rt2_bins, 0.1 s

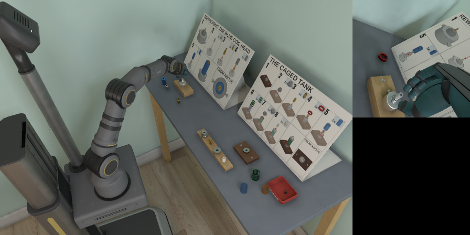R 505 396 901, 6 10 -99, 74 67 11, 14, tips 13 26 104, 20 54 105, 6 51 104. Base. Camera 192 -771 1852, 15 69 -71, 94 -32 -10

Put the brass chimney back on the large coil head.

0 119 114 127 124 131 128 187 128 128 128 128 128 128 128 128 128 128 128 128
